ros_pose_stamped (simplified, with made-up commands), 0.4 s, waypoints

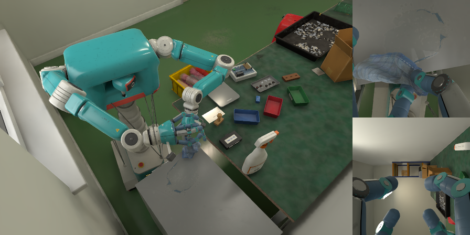R 622 163 1149, 21 98 1, -70 15 -69, 44, tips 0 -29 123, 28 0 123, 0 29 123, -28 0 123. L 468 208 844, 34 -26 -90, 75 -51 43, 0, tips 0 9 125, 75 0 122, 0 -3 127, -75 0 122. Camera 1002 -49 1756, -58 22 -79, 41 91 -5
right_pose: {position: {x: 0.6221, y: 0.1634, z: 1.1489}, orientation: {x: -0.616, y: 0.341, z: 0.208, w: 0.679}}
right_gripper: {position: 0.0439}
right_thumb: {thumb_x: 0.0000, thumb_y: -0.0287, thumb_z: 0.1231}
right_index: {index_x: 0.0284, index_y: 0.0000, index_z: 0.1231}
right_middle: {middle_x: 0.0000, middle_y: 0.0286, middle_z: 0.1230}
right_ring: {ring_x: -0.0284, ring_y: 0.0000, ring_z: 0.1229}
left_pose: {position: {x: 0.4680, y: 0.2078, z: 0.8445}, orientation: {x: 0.864, y: 0.453, z: 0.095, w: 0.197}}
left_gripper: {position: 0.0000}
left_thumb: {thumb_x: 0.0000, thumb_y: 0.0088, thumb_z: 0.1251}
left_index: {index_x: 0.0754, index_y: 0.0000, index_z: 0.1217}
left_middle: {middle_x: 0.0000, middle_y: -0.0030, middle_z: 0.1266}
left_ring: {ring_x: -0.0754, ring_y: 0.0000, ring_z: 0.1219}

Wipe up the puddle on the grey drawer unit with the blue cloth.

right_pose: {position: {x: 0.6217, y: 0.1643, z: 1.1487}, orientation: {x: -0.614, y: 0.338, z: 0.204, w: 0.683}}
right_gripper: {position: 0.0440}
right_index: {index_x: 0.0288, index_y: 0.0000, index_z: 0.1231}
right_middle: {middle_x: 0.0000, middle_y: 0.0287, middle_z: 0.1230}
right_ring: {ring_x: -0.0286, ring_y: 0.0000, ring_z: 0.1229}
left_pose: {position: {x: 0.4704, y: 0.1630, z: 0.7813}, orientation: {x: 0.865, y: 0.427, z: 0.102, w: 0.243}}
left_thumb: {thumb_x: 0.0000, thumb_y: -0.0236, thumb_z: 0.0987}
left_index: {index_x: 0.0760, index_y: 0.0000, index_z: 0.1214}
left_middle: {middle_x: 0.0000, middle_y: 0.0428, middle_z: 0.0821}
left_ring: {ring_x: -0.0753, ring_y: 0.0000, ring_z: 0.1220}
